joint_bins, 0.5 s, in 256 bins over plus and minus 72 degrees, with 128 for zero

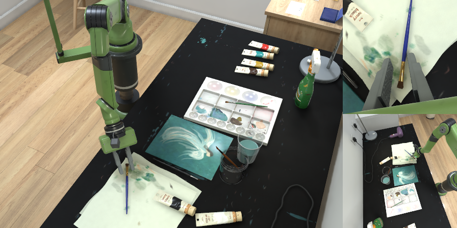R joints 20 58 114 140 33 0, 478 -110 31, 58 5 -81, 8 -100 0, 27. Camera 1172 -201 1052, -64 22 -73, 33 94 0

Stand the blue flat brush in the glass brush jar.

128 135 124 130 131 124 66
